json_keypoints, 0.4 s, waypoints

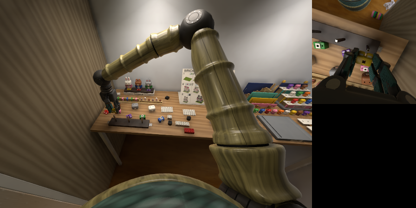R 701 106 882, 0 -1 -100, 35 94 -1, 39. Base. Head -16 41. Camera 131 -23 1376, 72 -21 -66, -28 -96 0
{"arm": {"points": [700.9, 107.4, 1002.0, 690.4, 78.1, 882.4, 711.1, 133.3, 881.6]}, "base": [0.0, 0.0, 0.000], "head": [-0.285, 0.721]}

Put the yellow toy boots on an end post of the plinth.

{"arm": {"points": [703.3, 109.6, 1000.3, 695.4, 86.4, 880.5, 712.1, 130.9, 880.2]}, "head": [-0.283, 0.721]}
